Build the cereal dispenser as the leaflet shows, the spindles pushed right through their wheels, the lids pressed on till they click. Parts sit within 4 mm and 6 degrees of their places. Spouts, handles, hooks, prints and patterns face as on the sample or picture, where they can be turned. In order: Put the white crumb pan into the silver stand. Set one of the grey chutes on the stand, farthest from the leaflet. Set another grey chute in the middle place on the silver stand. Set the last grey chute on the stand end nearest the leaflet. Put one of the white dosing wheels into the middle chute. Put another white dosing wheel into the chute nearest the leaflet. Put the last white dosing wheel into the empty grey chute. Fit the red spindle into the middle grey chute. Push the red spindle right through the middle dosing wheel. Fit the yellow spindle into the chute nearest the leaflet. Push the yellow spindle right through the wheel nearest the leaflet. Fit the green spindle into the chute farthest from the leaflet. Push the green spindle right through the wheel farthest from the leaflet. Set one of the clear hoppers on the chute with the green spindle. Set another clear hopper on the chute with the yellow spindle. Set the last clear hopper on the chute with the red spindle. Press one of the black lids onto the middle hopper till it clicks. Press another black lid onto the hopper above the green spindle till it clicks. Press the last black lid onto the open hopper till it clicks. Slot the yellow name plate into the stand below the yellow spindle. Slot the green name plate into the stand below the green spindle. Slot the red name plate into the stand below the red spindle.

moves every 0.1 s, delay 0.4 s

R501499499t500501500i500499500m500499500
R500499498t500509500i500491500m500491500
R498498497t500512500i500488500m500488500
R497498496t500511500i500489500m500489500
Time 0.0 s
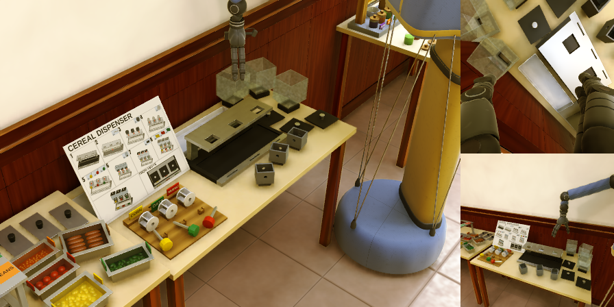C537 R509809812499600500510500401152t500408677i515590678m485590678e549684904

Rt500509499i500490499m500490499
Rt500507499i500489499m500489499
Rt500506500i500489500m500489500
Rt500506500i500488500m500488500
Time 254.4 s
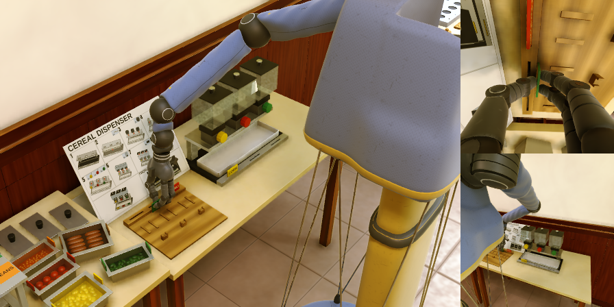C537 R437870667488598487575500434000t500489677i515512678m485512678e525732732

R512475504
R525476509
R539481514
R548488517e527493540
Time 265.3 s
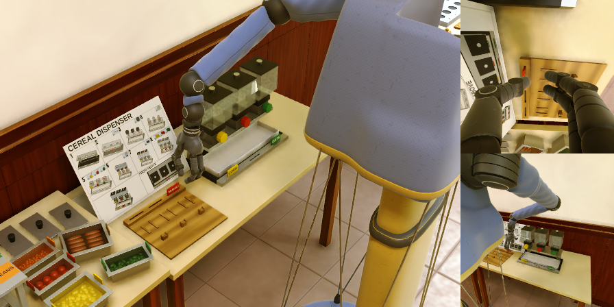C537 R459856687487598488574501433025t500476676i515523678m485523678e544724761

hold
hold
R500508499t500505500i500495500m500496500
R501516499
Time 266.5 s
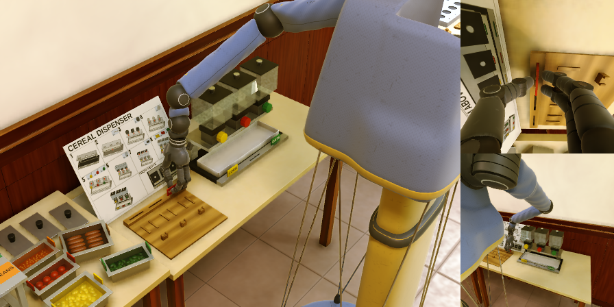C537 R450869687488598487573500432011t500483676i515516678m485517678e539731751

Rt500502499i500498499m500499499
Rt500505498i500496498m500498499
Rt500509496i500494497m500497498
Rt500509496m500496498
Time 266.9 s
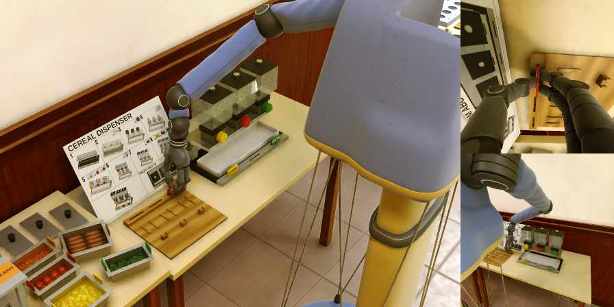C537 R450869687488599488573500432002t500487677i515511679m485512678e539731751

R500497499m500495498
R500489499i500494498
R502480499500500501500
R512475499501500502500
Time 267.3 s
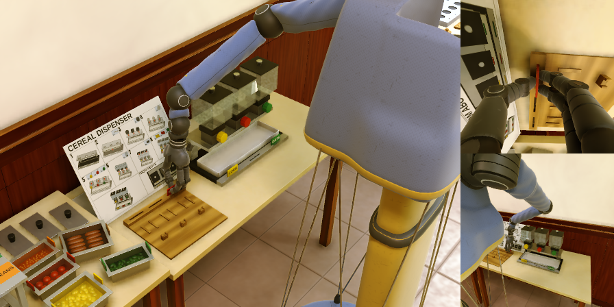C537 R450870688488599488573500432001t500488676i515510678m485511678e539731751

R525475499502499503500e516486524
R539481499503499505500e525489530
R549489500503499506500e532495532
R556497501503499507500
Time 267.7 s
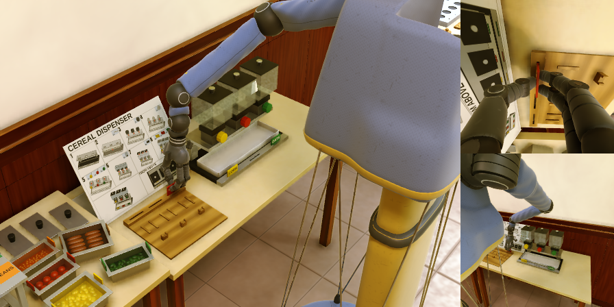C537 R450866687488598488573501432000t500488676i515511678m485511678e539729753

R555499502503499507500
R556500506504498507500
R554500510504498507500
R553500515503499507500e548499529
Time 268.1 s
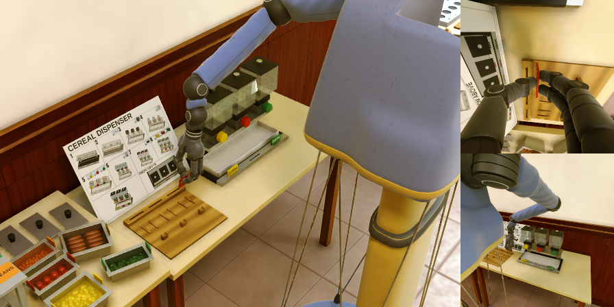C537 R461858688482598491574507433000t500488676i515510678m485511678e549725765

R552500518503499507500e551497529
R550499523502499506500e555495528
R547500527502499504500e557494527
R543500532e557491525
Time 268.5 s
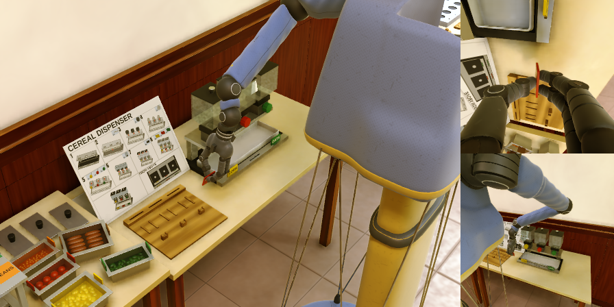C537 R484858690472596496574519435000t500488676i515510678m485511678e567726777

R540499534500499501500e555487522
R537499538e555483521
R535499541e554482518
R531499544e555484515
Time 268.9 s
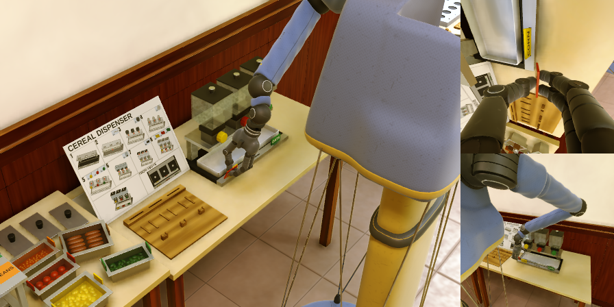C537 R505858700463593499572528437000t500488676i515510678m485511678e588724789

R527498544e562492510
R525499545e560493507
R523501544e549490505
R514504534e529491503
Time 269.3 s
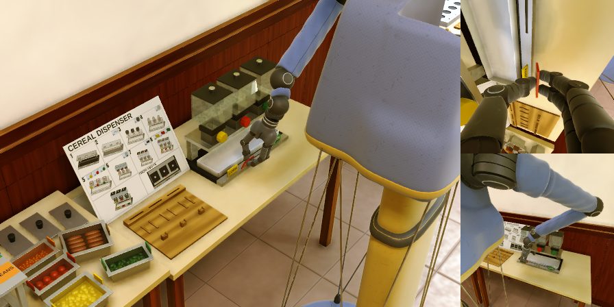C537 R523858718462592499573529438000t500488676i515510678m485511678e611718798

R505508523e513497501
R495513511e497504499
R490515501
R492510497501501500500
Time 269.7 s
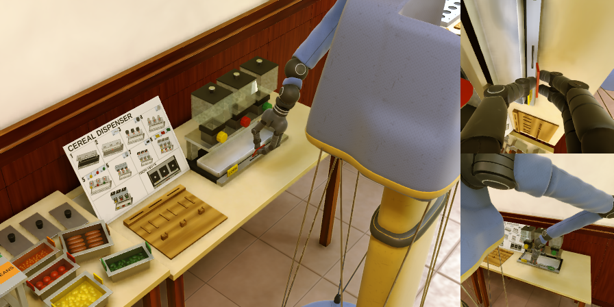C537 R533858735462592499573529438000t500488676i515510678m485511678e633714801

R497504498
R500500499
R500499499
hold
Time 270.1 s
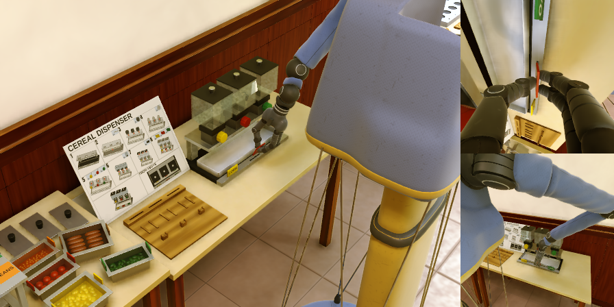C537 R533864743462592499573529438000t500488676i515510678m485511678e633715801

hold
hold
R499499499
R498500499498500498500
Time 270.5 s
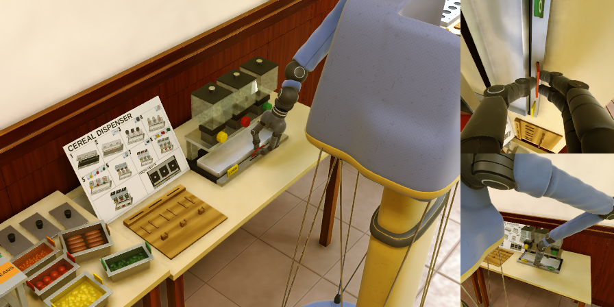C537 R533865743462592500572529438000t500488676i515510678m485511678e633716801

R497502499496501496500
R496502500496501495500
R497502499
R498501499
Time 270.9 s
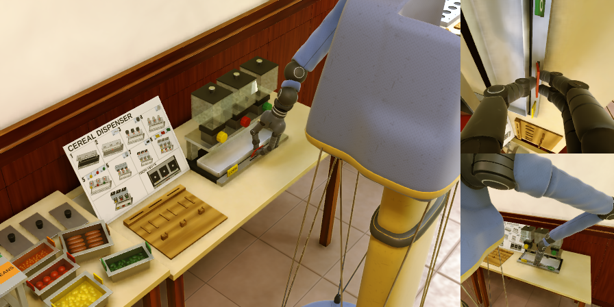C537 R532865743462593499572529437000t500488676i515510678m485511678e632716801

R501501498
R501500498
R502501498
R501501499
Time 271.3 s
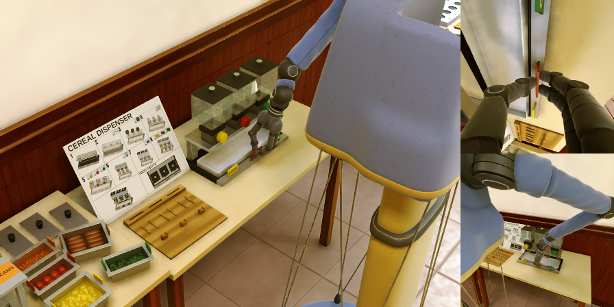C537 R531867743467594495573523435000t500488676i515510678m485511678e628716801

R500501500
R499501501
R498501502
R497502502
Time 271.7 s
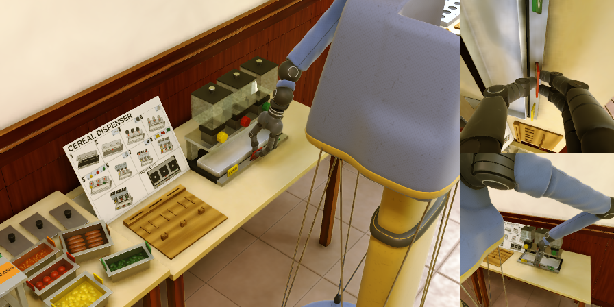C537 R531867743467594495573523436000t500488676i515510678m485511678e628717800

R496502502
R497502502t500507498i500492497
R498500501
hold
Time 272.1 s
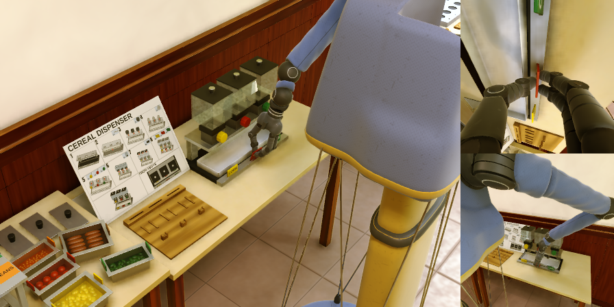C537 R531869744467594495573523436000t500488676i515511678m485511678e628717800

hold
R500497499t500505498i500495498m500497499
R501496499t500501500i500499500m500499500
R501495498t500499500i500501500m500501500
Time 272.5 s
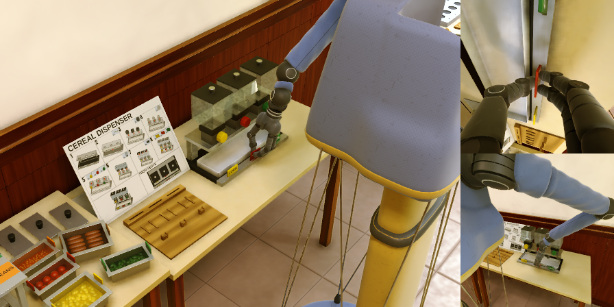C537 R530870745467594495573522435001t500488677i515511678m485510677e627718800

R501496498t500497500i500502500m500503500
R500496499t500496500i500503500m500504500
R500497499t500495500i500505500m500505500
Rt500497499m500503500
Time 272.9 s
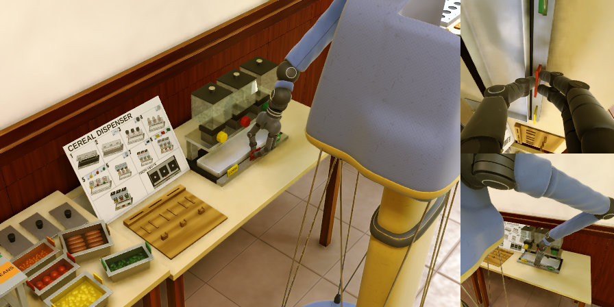C537 R530869745467594495573522435002t500487677i515512679m485511678e627718800

Ri500502499m500502500
hold
hold
hold
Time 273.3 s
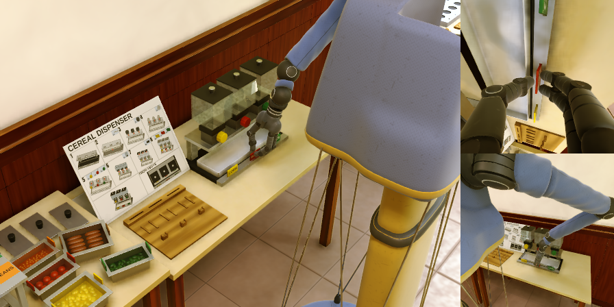C537 R530868745467594495573523436011t500482677i515516679m485515678e628717800

hold
hold
hold
hold
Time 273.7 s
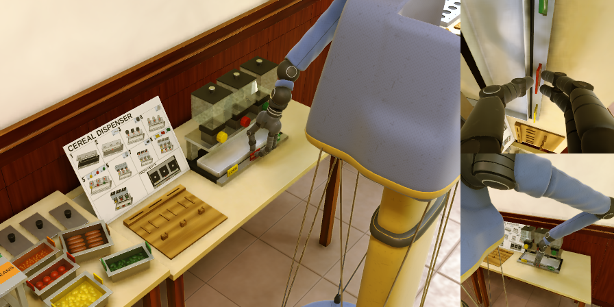C537 R530868745467594495573523436012t500482676i515516678m485516678e628717800

R508489501t500497500i500503500m500504500
R518480502t500489500i500512500m500512500
R530476497t500481500i500520500m500520500e531482506
R538479491t500483500e534484504
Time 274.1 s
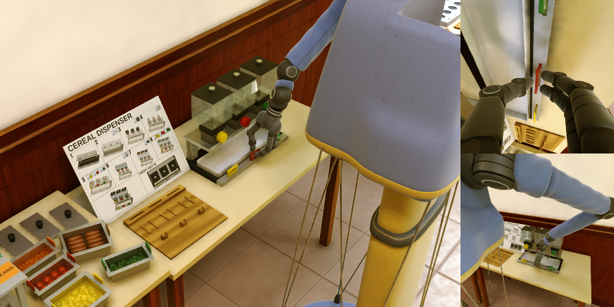C537 R530868745467594495573523436012t500482676i515517678m485516678e628717800

R540478487e538486502
R539477486e540486501
R533473488e537485500
R525470492e531482500
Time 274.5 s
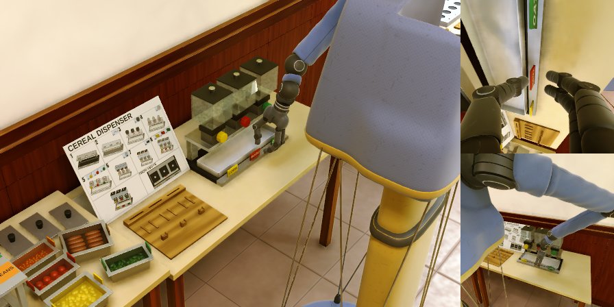C537 R537862745467594495573523436031t500472677i515526678m485526678e635712802

R517473495
R511480496
R506490498
R502496498
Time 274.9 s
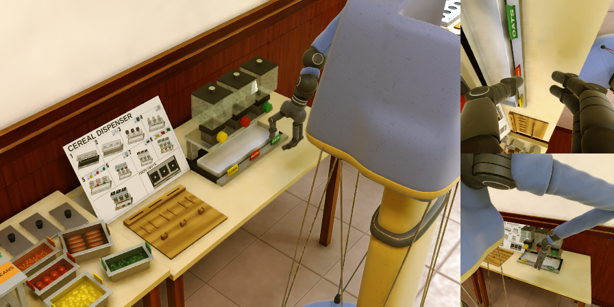C537 R554851740466594496573523436053t500462676i515537678m485537678e651706803

hold
hold
hold
hold
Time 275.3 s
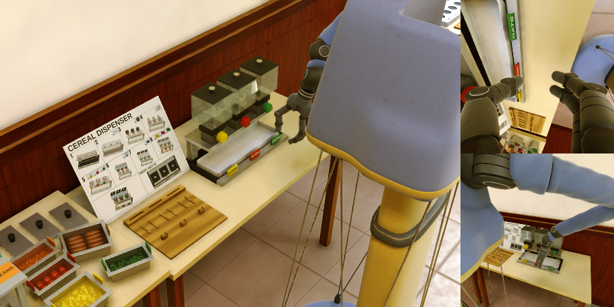C537 R558844739467594496573523436053t500462676i515537678m485537678e658701803

hold
hold
hold
hold
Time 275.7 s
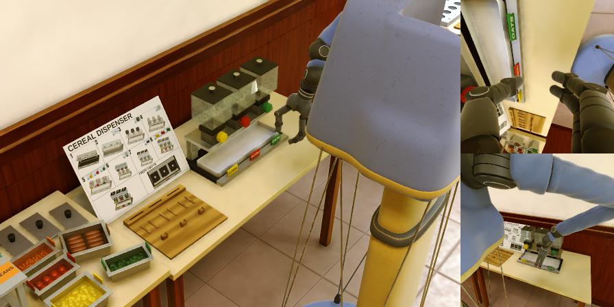C537 R558844739467594495573523436053t500462676i515537678m485537678e658701803

hold
hold
hold
hold
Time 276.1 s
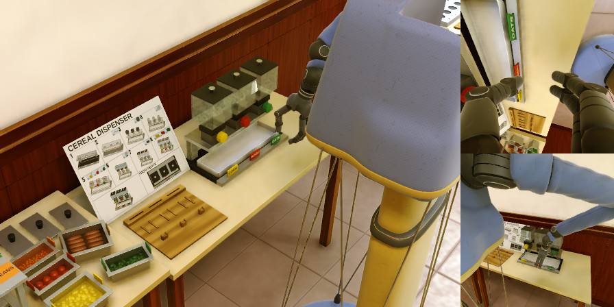C537 R558844739467594495573523436053t500462676i515537678m485537678e658701803

done
